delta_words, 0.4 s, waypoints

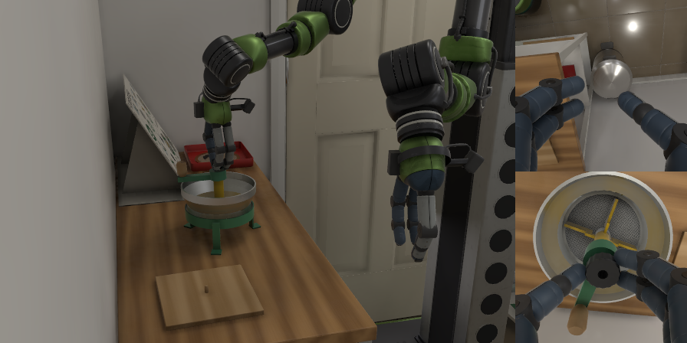R -90 392 1169, 0 100 0, 43 0 -90, 24, tips 0 -21 145, 12 20 146, -12 20 146. L 212 361 714, 0 100 0, 4 0 -100, 30, tips 0 24 146, 12 -23 147, -12 -23 147. Base. Camera 569, 0 34 94, 100 1 0

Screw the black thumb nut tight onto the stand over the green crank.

R right 0 ccw 55 tipright 1 open 6t500497500i500503500m500503500 L up 1 away 1 open 1i500500500m500499500 B500499500
